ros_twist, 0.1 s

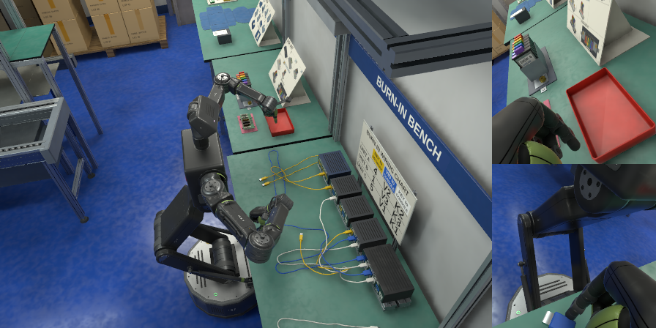R 188 -241 84, -23 -20 -95, -66 75 0, 8, tips 16 29 125, 16 58 126, 7 45 63, -10 43 56, -22 42 51. L 430 401 172, 17 1 -99, 0 -100 -1, 11, tips 15 -28 125, 15 -66 125, 6 -43 74, -10 -40 66, -21 -39 60. Base. Camera 85 -1245 1498, 7 71 -70, 98 -17 -8

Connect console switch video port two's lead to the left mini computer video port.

right_twist: {linear: {x: 0.073, y: 0.032, z: 0.003}, angular: {x: 0.00, y: 0.00, z: 0.49}}
right_gripper: {position: 0.000}
right_thumb: {thumb_x: 0.000, thumb_y: 0.000, thumb_z: 0.000}
right_index: {index_x: 0.000, index_y: 0.000, index_z: 0.000}
right_middle: {middle_x: 0.000, middle_y: 0.000, middle_z: 0.000}
right_ring: {ring_x: 0.000, ring_y: 0.000, ring_z: 0.000}
right_little: {little_x: 0.000, little_y: 0.000, little_z: 0.000}
left_twist: {linear: {x: -0.002, y: -0.003, z: 0.002}, angular: {x: 0.00, y: 0.00, z: 0.00}}
left_gripper: {position: 0.011}
left_thumb: {thumb_x: 0.000, thumb_y: 0.000, thumb_z: 0.000}
left_index: {index_x: 0.000, index_y: 0.000, index_z: 0.000}
left_middle: {middle_x: 0.000, middle_y: 0.000, middle_z: 0.000}
left_ring: {ring_x: 0.000, ring_y: 0.000, ring_z: 0.000}
left_little: {little_x: 0.000, little_y: 0.000, little_z: 0.000}
cmd_vel: {linear: {x: 0.000, y: 0.000}, angular: {z: 0.00}}
